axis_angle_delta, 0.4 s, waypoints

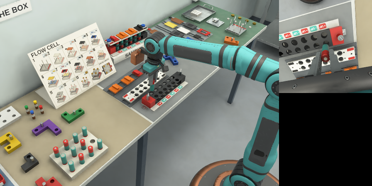R 598 229 123, 0 0 -100, -28 96 0, 20. Camera -273 859 1030, 62 -39 -68, -51 -86 3

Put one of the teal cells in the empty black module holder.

position: -0.6 0.3 -1.4; rotation: -0.10 0.09 0.99 0.5; gripper: 1.2
